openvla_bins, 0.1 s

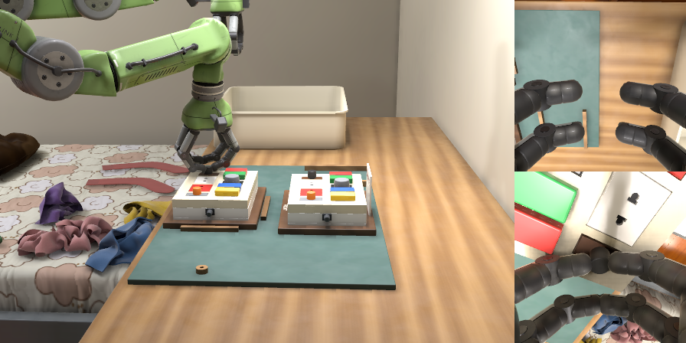R -102 -6 1389, -6 91 41, -92 12 -38, 10, tips 18 -13 131, 18 13 131, -18 5 130, -18 -6 129. L -63 -256 1565, 2 96 27, 10 -27 96, 26, tips 18 21 131, 18 -21 131, -18 -20 130, -18 21 131. Base. Camera 430, -2 -96 -27

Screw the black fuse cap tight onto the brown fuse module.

130 128 128 128 164 137 0 128 128 128 128 128 128 128 128 128 128 128 128 128 128 128 128 128 128 54 128 128 128 128 128 128 128 128 128 128 128 128 128 128 128
